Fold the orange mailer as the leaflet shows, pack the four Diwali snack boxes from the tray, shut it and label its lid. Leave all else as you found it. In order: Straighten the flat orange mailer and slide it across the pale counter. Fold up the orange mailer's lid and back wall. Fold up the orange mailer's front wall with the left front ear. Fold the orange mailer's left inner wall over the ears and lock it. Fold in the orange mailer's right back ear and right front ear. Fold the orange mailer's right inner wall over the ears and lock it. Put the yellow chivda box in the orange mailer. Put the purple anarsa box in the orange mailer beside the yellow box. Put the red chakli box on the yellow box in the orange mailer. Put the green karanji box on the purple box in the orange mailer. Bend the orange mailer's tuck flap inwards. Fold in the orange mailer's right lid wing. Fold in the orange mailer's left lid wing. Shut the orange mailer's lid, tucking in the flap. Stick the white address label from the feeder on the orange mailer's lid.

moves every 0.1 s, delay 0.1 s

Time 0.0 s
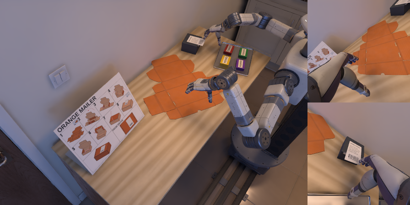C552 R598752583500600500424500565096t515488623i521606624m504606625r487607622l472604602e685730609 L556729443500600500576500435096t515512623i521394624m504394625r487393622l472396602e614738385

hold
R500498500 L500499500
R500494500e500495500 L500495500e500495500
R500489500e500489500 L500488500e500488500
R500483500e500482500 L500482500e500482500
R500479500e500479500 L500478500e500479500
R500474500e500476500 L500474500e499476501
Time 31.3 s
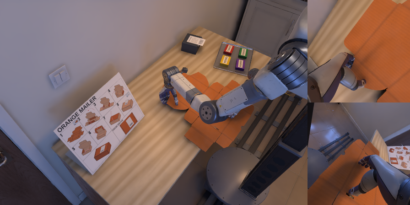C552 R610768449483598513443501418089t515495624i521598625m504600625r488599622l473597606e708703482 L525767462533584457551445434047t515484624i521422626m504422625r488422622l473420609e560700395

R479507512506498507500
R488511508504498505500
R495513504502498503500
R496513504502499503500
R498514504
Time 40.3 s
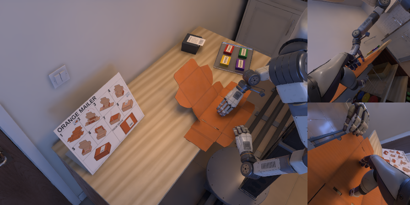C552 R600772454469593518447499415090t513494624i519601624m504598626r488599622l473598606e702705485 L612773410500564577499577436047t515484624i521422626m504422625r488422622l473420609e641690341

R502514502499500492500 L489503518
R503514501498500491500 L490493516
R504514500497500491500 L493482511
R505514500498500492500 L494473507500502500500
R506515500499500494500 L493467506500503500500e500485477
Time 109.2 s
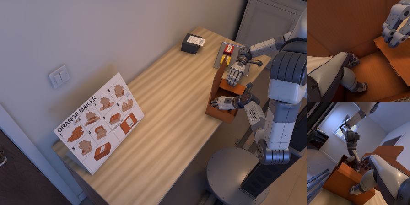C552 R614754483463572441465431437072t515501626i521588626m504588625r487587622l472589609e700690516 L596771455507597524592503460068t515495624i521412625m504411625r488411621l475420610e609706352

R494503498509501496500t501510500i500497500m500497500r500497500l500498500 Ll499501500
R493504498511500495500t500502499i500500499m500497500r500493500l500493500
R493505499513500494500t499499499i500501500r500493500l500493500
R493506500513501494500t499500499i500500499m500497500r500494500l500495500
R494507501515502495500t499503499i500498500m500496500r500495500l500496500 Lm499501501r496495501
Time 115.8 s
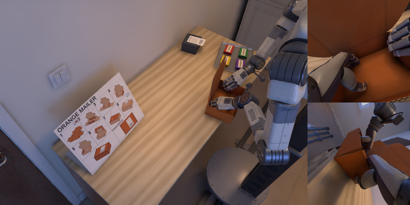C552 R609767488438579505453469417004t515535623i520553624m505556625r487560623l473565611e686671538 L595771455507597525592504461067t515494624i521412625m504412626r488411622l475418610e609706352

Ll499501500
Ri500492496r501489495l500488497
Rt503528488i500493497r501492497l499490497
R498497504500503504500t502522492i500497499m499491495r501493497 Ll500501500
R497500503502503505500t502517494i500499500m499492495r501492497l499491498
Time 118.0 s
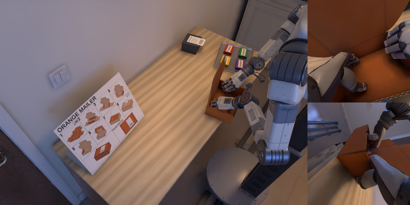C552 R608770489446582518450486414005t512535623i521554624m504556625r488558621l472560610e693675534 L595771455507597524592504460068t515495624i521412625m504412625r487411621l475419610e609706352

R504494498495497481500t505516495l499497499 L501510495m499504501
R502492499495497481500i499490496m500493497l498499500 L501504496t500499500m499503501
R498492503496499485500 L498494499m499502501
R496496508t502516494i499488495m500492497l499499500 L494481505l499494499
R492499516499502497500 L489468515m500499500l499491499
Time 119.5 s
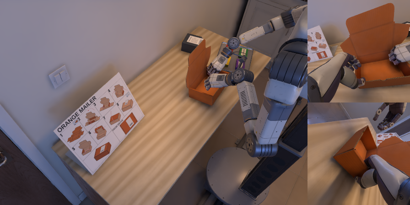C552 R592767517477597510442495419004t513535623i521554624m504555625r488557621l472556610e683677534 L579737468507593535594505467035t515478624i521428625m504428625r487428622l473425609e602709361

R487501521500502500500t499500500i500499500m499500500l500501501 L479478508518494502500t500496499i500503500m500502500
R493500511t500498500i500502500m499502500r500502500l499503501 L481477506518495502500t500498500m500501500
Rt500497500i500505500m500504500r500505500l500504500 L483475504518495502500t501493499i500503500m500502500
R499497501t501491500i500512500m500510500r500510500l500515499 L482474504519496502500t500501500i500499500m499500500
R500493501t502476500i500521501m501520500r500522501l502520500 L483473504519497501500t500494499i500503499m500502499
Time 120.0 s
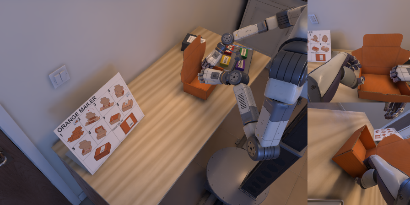C552 R586767527477597511440494420010t513532624i521556625m503557625r488558621l471558610e677679534 L568724473500578562597516480028t515475624i521432625m504431625r487430622l473428609e602708357

R500485501t502472500i500526501m501526500r500527501l501528499 L483471503520498501500t500502501i500499500m500500501
R501476500t501480500i500523500m501519500l500519499 L484470502520499501500m501500500e504497492
R502468499501501501500m500515500r500512500l501510498 L486469500520500502500
R504466499502501501500l500505498 L488468499520501501500
R509471498504502502500l500503499 L490467497519502501500
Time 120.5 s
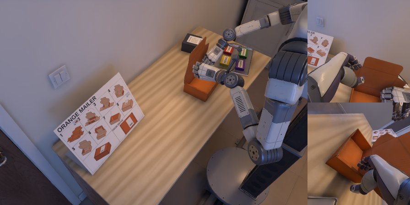C552 R586758527477597512439495421067t515505624i521588625m504585626r488588622l472588609e681673537 L560708476497552585597523490028t515474625i521431625m504431625r487430622l473428609e603706353

R515478497506504505500r500501500l500503499 L490467496519504501500m499500500
R518486496507505506500l500501500 L492468495519505501500
R516492496506504505500 L495469494518506501500e506498495
R511496497504502503500 L497469492517508501500e504497494
L497468489517510502500
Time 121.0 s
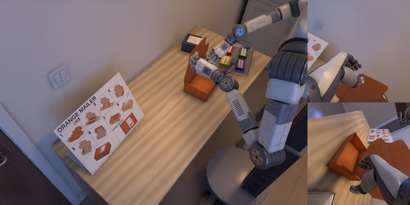C552 R592747526471593522435498424071t515504624i521589625m504590626r488590622l472592608e692665540 L556691474503522597596527491029t515475625i521431625m504431625r487430622l473428609e603705349

L497470487516512502500
L498472484514514502500
L499476481510516503500
L500481478507517505500e472486475
Re499498502 L498489476502517507500e469481473
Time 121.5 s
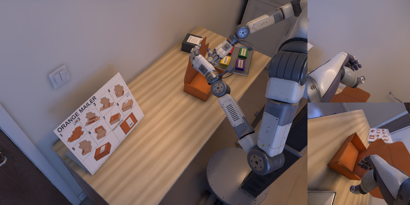C552 R593747526470592524434498425071t515504624i521589625m504590626r488590622l473592608e693664540 L556675467525498597591534478029t515475625i521431625m504431625r487430622l473428609e597701341

L494499475496516508500e469477472
L489507474492514510500
L484514474489511511500
L483515481489507508500
L484512493491504504500
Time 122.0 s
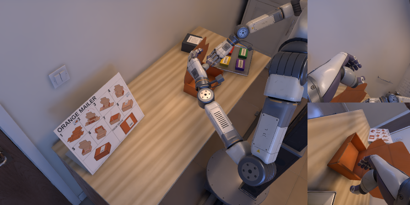C552 R593747526470592524434498424071t515504624i521589625m504590626r488590622l473592608e693663541 L553676454548510587576544453029t515475625i521431625m504431625r487430622l473428609e582689327

L481511505492502499500
L473513512490501497500
L463517516487500495500
L457520518485500495500
L457521519485500495500
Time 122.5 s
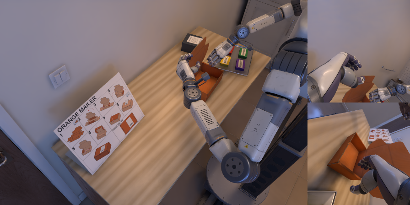C552 R594747526470592524434498425071t515504624i521589625m504590626r488590622l473592608e693663541 L541683456553525581574534442029t515475625i521431625m504431625r487430622l473428609e562679326

L459521520486500495500
L467521522488500496500
L477520525491500497500
L488517525494500499500e479496526
L496513521e487501520
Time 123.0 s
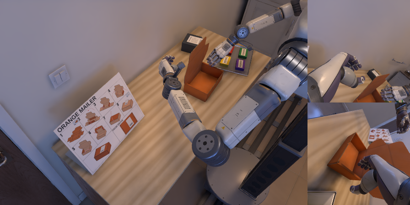C552 R593747526470592524434499424071t515504624i521589625m504590626r488590622l473592608e693663541 L523694466556538574575515436029t515475625i521431625m504431625r487430622l473428609e541669338

L500508513e494502512
hold
L500500501
hold
hold
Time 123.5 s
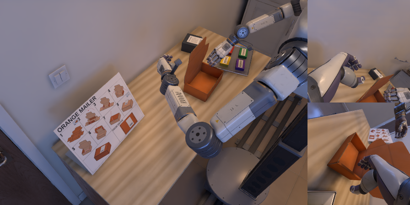C552 R593747526470592524434498425071t515504624i521589625m504590626r488590622l473592608e693663541 L522698472556540573575513436029t515475625i521431625m504431625r487430622l473428609e537669344

hold
hold
R501499500 L501499500
L502499499
R501499500
R501500500
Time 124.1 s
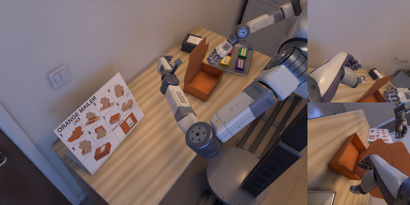C552 R594747526470592524434498424071t515504624i521589625m504590626r488590622l473592608e693663541 L523698472555540573575513436029t515475625i521431625m504431625r487430622l473428609e537669344

hold
hold
L500500500 B500499500
B500490500
B500475500
B500462499
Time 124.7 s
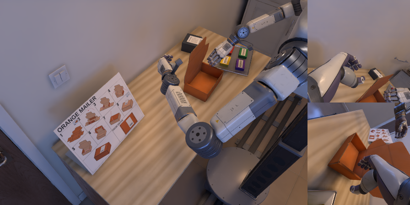C552 R594747526470592524434499425071t515504624i521589625m504590626r488590622l473592608e694663542 L523698473556539573575513436029t515475625i521431625m504431625r487430622l473428609e538669345

B500458499
B500465499
B500480500
L495501494501500499500
R493497492501500500500
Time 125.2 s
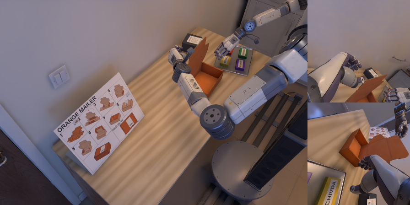C552 R608747542470592523434497425071t515504624i521589625m504590626r488590622l473592608e706663555 L537697490555541573575513435029t515475625i521431625m504431625r487430622l473428609e549669359

R495498494
hold
hold
hold
hold
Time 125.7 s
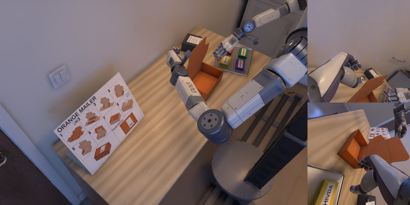C552 R606747539470592524434498425071t515504624i521589625m504590626r488590622l473592608e706663555 L534698486556539573575513436029t515475625i521431625m504431625r487430622l473428609e549670358

hold
hold
hold
R500494489500494499500
R499488479500490499500
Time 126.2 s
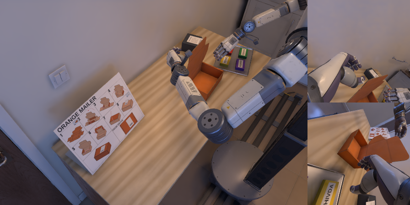C552 R606747539470592524434498425071t515504624i521589625m504590626r488590622l473592608e706663555 L534698486556539573575513436029t515475625i521431625m504431625r487430622l473428609e549670358

R495483481499495503500
R492482491497505508500
R491480498495511512500
R492480501494511513500
R493479503493511514500
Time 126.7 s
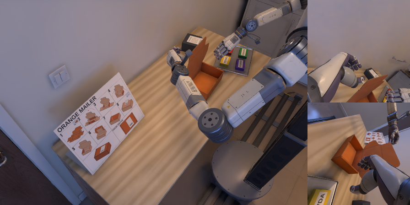C552 R603739533462590521435490424071t515504624i521589625m504590626r488590622l472592608e708662555 L534698486556539573575513436029t515475625i521431625m504431625r487430622l473428609e549670359

R494479504494511513500
R495477503494511513500
R495476503494510513500
R497475503494510514500
R499475505494510514500
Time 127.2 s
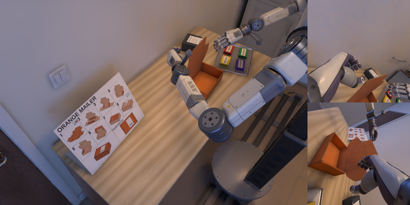C552 R599727535446581521427467440071t515504624i521589625m504590626r488590622l472592608e715661553 L535698487556539573575513436029t515475625i521431625m504431625r487430622l473428609e549670359

R501474506494510514500
R503473508494510514500
R509470508494511515500
R515470508494511515500
R513482505496509508500
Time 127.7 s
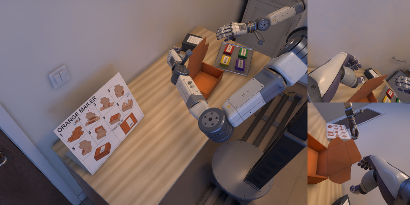C552 R599714538432570523429446456071t515504624i521589625m504590626r488590622l472592608e722656551 L535698487556539573575513436029t515475625i521431625m504431625r487430622l473428609e549670359

R508498504498507500500
R505513504498509493500
R506520505497511490500
R507523506497513488500
R509525507497514486500
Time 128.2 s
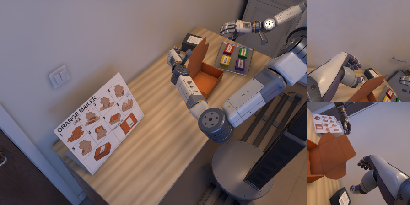C552 R605712541436570532423441473071t515504624i521589625m504590626r488590622l472592608e726655550 L535698487556539573575513436029t515475625i521431625m504431625r487430622l473428609e549670359

R510526506497515486500
R510526507496515486500
R509526508496515486500
R509526508496515485500e484507505
R509527507496515485500
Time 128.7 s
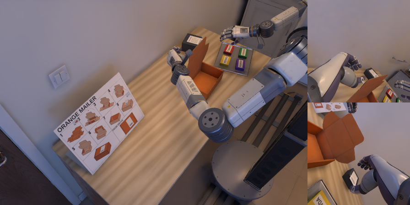C552 R611725545463584540408460498071t515504624i521589625m504590626r488590622l472592608e722658551 L535698487556539573575513436029t515475625i521431625m504431625r487430622l473428609e549670359

R509526508497515486500
R509526508497515486500
R508525508496514486500
R508527508496514487500
R507530508497513488500
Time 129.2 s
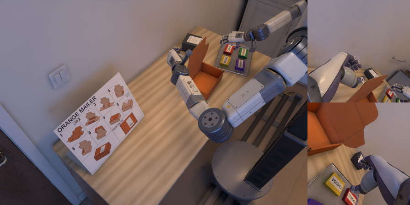C552 R617739549495592539404485525071t515504624i521589625m504590626r488590622l472592608e713664552 L535698487556539573575513436029t515475625i521431625m504431625r487430622l473428609e549670358

R506534506498510491500
R504537503499507493500
R502532501
R501524500500501499500
R500513500
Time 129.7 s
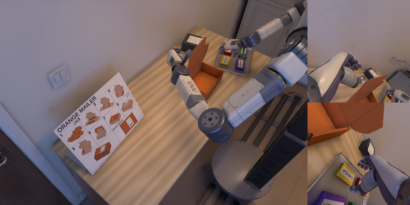C552 R620755551515593535408500540071t515504624i521589625m504590626r488590622l472592608e706673549 L535698487556539573575513436029t515475625i521431625m504431625r487430622l473428609e549670358

hold
hold
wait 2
R500499500 L500499500
Re502503502 Le496500499
Re503506504 Le494501498
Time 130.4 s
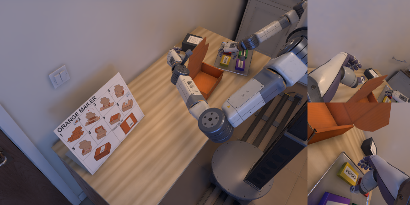C552 R620759551515593535408500540071t515504624i521589625m504590626r488590622l472592608e705674548 L535698487556539573575513436029t515475625i521431625m504431625r487430622l473428609e549670358

Re504508505 Le492502497
Re504508505 Le492501497
R500499501e505510505 Le492502497
Re505512505 Le491502497
Re505512505 Le491502497
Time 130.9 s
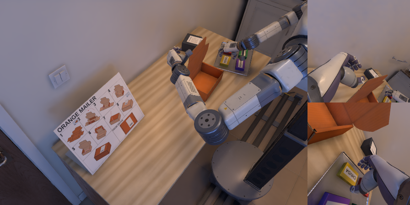C552 R620759552515593535408500540071t515504624i521589625m504590626r488590622l472592608e707679550 L535698487556539573575513436029t515475625i521431625m504431625r487430622l473428609e546670357

Re504512505 Le492502498
Re503511504 Le493502498
Re503511504 Le494502499
Re502510503 L500500500e495502499
R500501500e502508503 Le496502499
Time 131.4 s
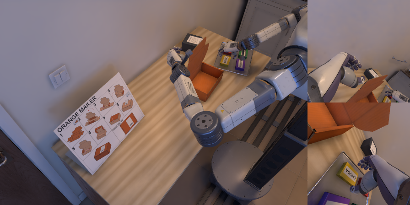C552 R620759552515593535408500540071t515504624i521589625m504590626r488590622l472592608e709684553 L535698487556539573575513436029t515475625i521431625m504431625r487430622l473428609e542671356

Re501506502
hold
hold
hold
hold
R500502500
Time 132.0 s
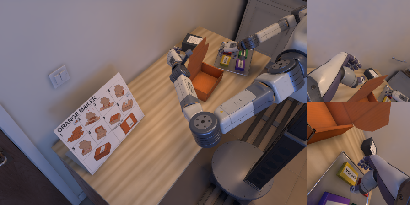C552 R620759552515593535408500540071t515504624i521589625m504590626r488590622l472592608e709687553 L535698487556539573575513436029t515475625i521431625m504431625r487430622l473428609e541672356

R500505500
R499509499
R499514499499500500500
R499519499
R500521500
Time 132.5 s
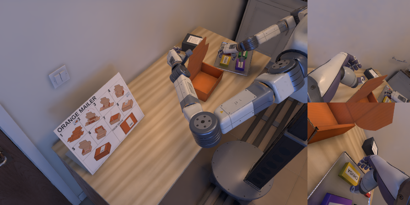C552 R620762551515593534408500540071t515504624i521589625m504590626r488590622l472592608e709689553 L535698487556539573575513436029t515475625i521431625m504431625r487430622l473428609e541672356

R500519499500501500500t500505500i500494500m500495500r500495500l500494501
R500514499l500493501
R500509500500500500500t500505500i500494500m500495500l500494501
Rt500505500i500494500m500495500r500495500l500495500
R500502500t500505500i500494500m500495499r500495500l500496500
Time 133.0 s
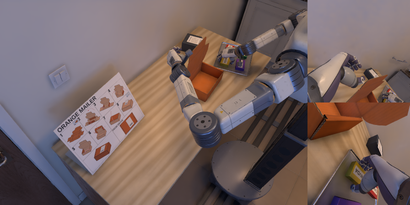C552 R619770551515593534409500541061t515508624i521584625m504585626r488585622l473585609e707692551 L535698487556539573575513436029t515475625i521431625m504431625r487430622l473428609e541672356

Rt500505500m500495499r500495500l500496500
Rt500504500i500495500m500495500r500495500l500496500
Rt500499500i501495500m500500501r500495500l500496500
Rm500501500r500500499l500496500
Ri501495500r500501500l500496500
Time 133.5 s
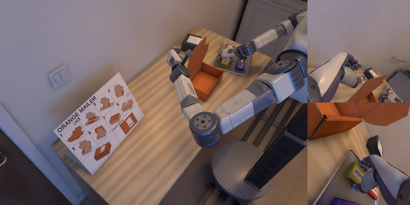C552 R619770551515593534409499540054t515511624i520580625m504580626r488579622l473578609e707693551 L535698487556539573575513436029t515475625i521431625m504431625r487430622l473428609e541672356

Rl500496500
Rt500502500i500499500m500499500l500501500
R502499500t501507500i500498500m500498500r500499500
R502493500t501512500i500496500m500497500
R500482500t501513499i500494500m500497500r500498500
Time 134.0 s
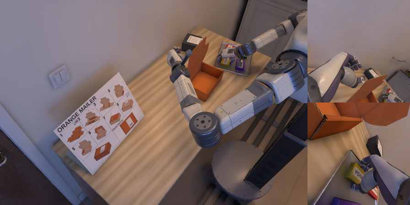C552 R619770551515593534409500540054t515511624i521579625m504580625r488580622l473576609e707692551 L535698487556539573575513436029t515475625i521431625m504431625r487430622l473428609e541672356

R498471499500498500500t500511499i500493499 L500500500
R496469497500494500500t500511499i500491499m500495499l500498500
R494474495500489500500r500498499
R492482493500485500500
R491488491500482500500
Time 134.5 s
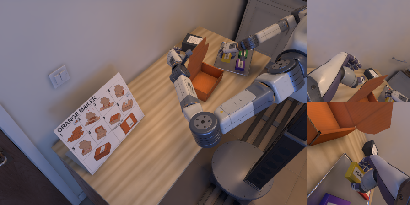C552 R618759550512593535406500533051t516513625i521579625m504579625r487580622l473576609e710687553 L535698487556539573575513436029t515475625i521431625m504431625r487430622l473428609e541672356

R489491491500480500500
R489492490500479500500e499487507
R489492491500480500500
R489492491500480500500t499512498r500499500
R489492491499480500500
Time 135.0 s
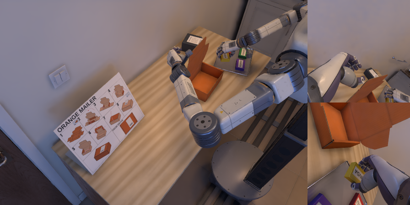C552 R612754546500593538400500500051t515513625i521578625m504579625r487579621l473575609e710681556 L535698487556539573575513436029t515475625i521431625m504431625r487430622l473428609e541672356

R489492491499480500500
R489492490500480500500
R489493489500480500500
R488494487500479500500
R488496485500480500500
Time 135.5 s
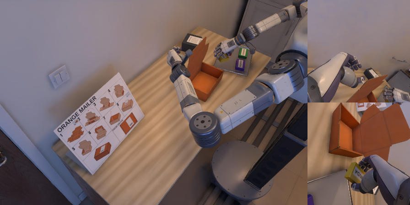C552 R606750540487593535406501465051t515513624i521578625m504579625r487579621l473575609e707676559 L535698487556539573575513436029t515475625i521431625m504431625r487430622l473428609e541672356

R488498483500480500500
R488498481500480500500
R487498481500480500500
R487499481499480500500e474487507
R485499479499481500500e471489506
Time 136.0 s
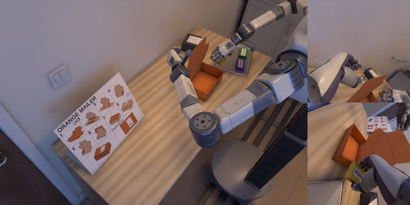C552 R600748532476593529424501435051t515513624i521578625m504579625r487579621l473575609e699672562 L535698487556539573575513436029t515475625i521431625m504431625r487430622l473428609e540672356

R483499475500484500500e469494504
R478499466500489500500
R473499459500494500500
R470500454500497500500
R468500452
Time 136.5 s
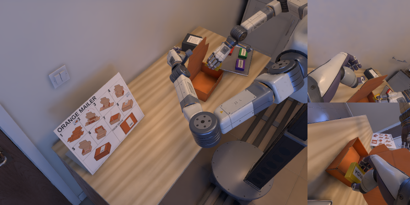C552 R589748517470593522442500419051t515513624i521578625m504579625r487579621l473575609e683672563 L535698487556539573575513436029t515475625i521431625m504431625r487430622l473428609e540672356

R467501453
R469503456
R475505463
R483506473
R490504485
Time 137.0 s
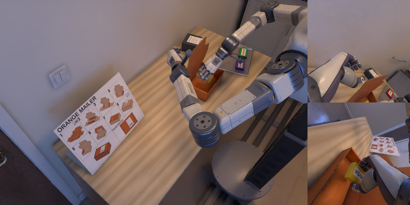C552 R573749495470593522443501418051t515513624i521578625m504579625r487579621l473575609e662684555 L535698487556539573575513436029t515475625i521431625m504431625r487430622l473428609e540672356

R496502494
hold
hold
hold
R501505500
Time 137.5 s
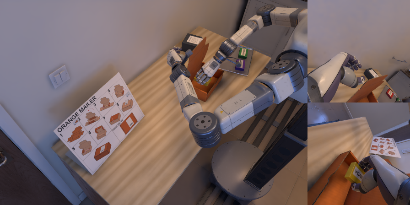C552 R571750491470593522443500418051t515513624i521578625m504579625r487579621l473575609e658687553 L535698487556539573575513436029t515475625i521431625m504431625r487430622l473428609e540672356

R501512500
R501522500
R500529501t501512499
R500533500e499512492
R500531500
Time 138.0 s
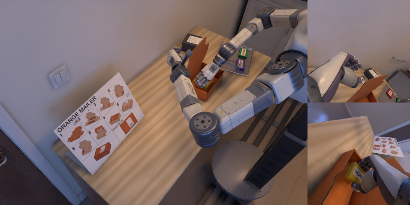C552 R571758491470593522443500418051t515513624i521578625m504579625r487579621l473575609e659691551 L535698487556539573575513436029t515475625i521431625m504431625r487430622l473428609e541672356

R500526500
R500520500
R500513499
R500507500
hold
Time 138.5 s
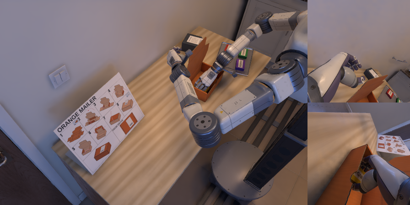C552 R571770491470593522443500418051t515513624i521578625m504579625r487579621l473575609e658695548 L535698487556539573575513436029t515475625i521431625m504431625r487430622l473428609e541672356

hold
Rt500509499i500495499m500497499
Rt500503500i500498500m500499500r500499500
Rt500499500i500501500m500501500r500501500l500501500
Rt500497500i500503500m500504500r500504500l500504500
Rt500495500i500505500m500506500r500506500l500506500
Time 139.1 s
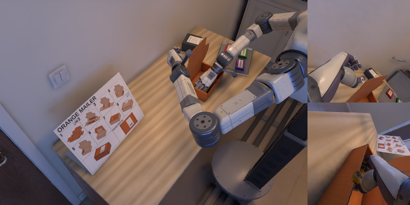C552 R571771491469593521443500418053t515511624i521579625m504579625r487579621l473575609e659695548 L535698487556539573575513436029t515475625i521431625m504431625r487430622l473428609e541672356

Rt500495500i500508500m500506500r500506500l500509500
Rt500497500i501508500l500507500
Rt501500500i501508500
Rt500501500i501506500l500502500
R500497499l500503500
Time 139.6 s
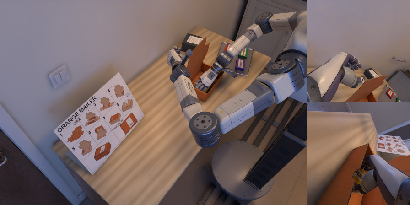C552 R571771491469593521443500418065t515506624i520586625m504586625r487586621l473586609e659695548 L535698487556539573575513436029t515475625i521431625m504431625r487430622l473428609e541672356

R500491499i501503500
R500478500i501499500
R500467501i500497500
R503459505l499500500
R507458511i499498500l499501500
